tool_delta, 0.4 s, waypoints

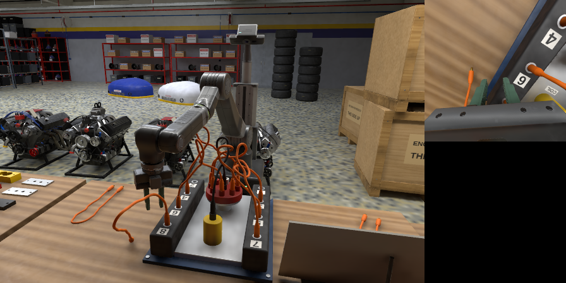R -181 454 804, -2 100 4, 93 0 38, 31. Base. Camera 577, 0 29 96, 100 -1 0

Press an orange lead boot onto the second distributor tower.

R495426566500503505500 B500500500
